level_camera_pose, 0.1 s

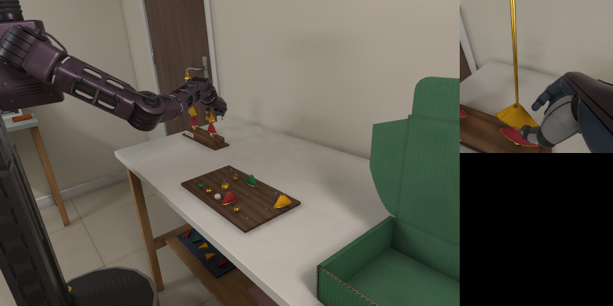R -96 328 1220, -32 82 47, 83 0 56, 14, tips 13 21 104, 13 58 105, 6 37 62, -8 34 55, -18 33 49. Base. Camera 458, -3 38 93, 100 9 0
R476582555468582547583500556014t500500500i500500500m500500500r500500500l500500500 B500500500

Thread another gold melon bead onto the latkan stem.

R480580544467582547582501557013i499500500r500501500l501501500
